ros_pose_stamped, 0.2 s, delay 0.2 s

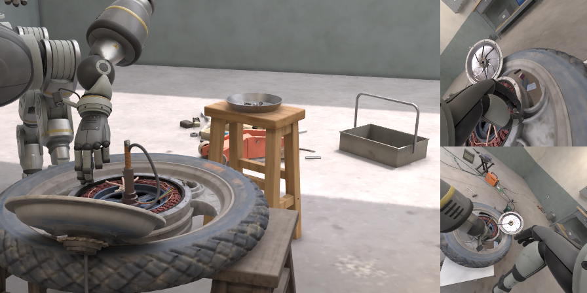R 427 64 646, 0 0 -100, 100 0 0, 81, tips 13 -10 103, 18 89 104, 3 90 105, -11 90 102, -24 88 86. L 598 130 328, 0 1 -100, -89 45 0, 14, tips 12 -26 105, 20 -52 105, 6 -53 105, -8 -33 55, -18 -33 50. Camera 1586 -135 713, -83 46 -31, 49 87 0
right_pose: {position: {x: 0.4267, y: 0.0641, z: 0.6462}, orientation: {x: -0.707, y: -0.707, z: 0.000, w: 0.000}}
right_gripper: {position: 0.0806}
right_thumb: {thumb_x: 0.0125, thumb_y: -0.0103, thumb_z: 0.1033}
right_index: {index_x: 0.0178, index_y: 0.0890, index_z: 0.1043}
right_middle: {middle_x: 0.0033, middle_y: 0.0896, middle_z: 0.1053}
right_ring: {ring_x: -0.0106, ring_y: 0.0899, ring_z: 0.1022}
right_little: {little_x: -0.0237, little_y: 0.0878, little_z: 0.0858}
left_pose: {position: {x: 0.5978, y: 0.1303, z: 0.3284}, orientation: {x: -0.525, y: 0.851, z: 0.003, w: 0.005}}
left_gripper: {position: 0.0136}
left_thumb: {thumb_x: 0.0125, thumb_y: -0.0262, thumb_z: 0.1045}
left_index: {index_x: 0.0199, index_y: -0.0521, index_z: 0.1052}
left_middle: {middle_x: 0.0057, middle_y: -0.0526, middle_z: 0.1055}
left_ring: {ring_x: -0.0082, ring_y: -0.0334, ring_z: 0.0554}
left_little: {little_x: -0.0178, little_y: -0.0329, little_z: 0.0498}

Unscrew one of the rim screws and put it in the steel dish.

right_pose: {position: {x: 0.4267, y: 0.0643, z: 0.6461}, orientation: {x: -0.707, y: -0.707, z: 0.001, w: 0.000}}
left_pose: {position: {x: 0.5992, y: 0.1341, z: 0.3295}, orientation: {x: -0.424, y: 0.906, z: -0.002, w: 0.000}}
left_thumb: {thumb_x: 0.0125, thumb_y: -0.0268, thumb_z: 0.1045}
left_index: {index_x: 0.0199, index_y: -0.0522, index_z: 0.1052}
left_middle: {middle_x: 0.0057, middle_y: -0.0526, middle_z: 0.1051}
left_ring: {ring_x: -0.0083, ring_y: -0.0342, ring_z: 0.0545}
left_little: {little_x: -0.0175, little_y: -0.0328, little_z: 0.0498}
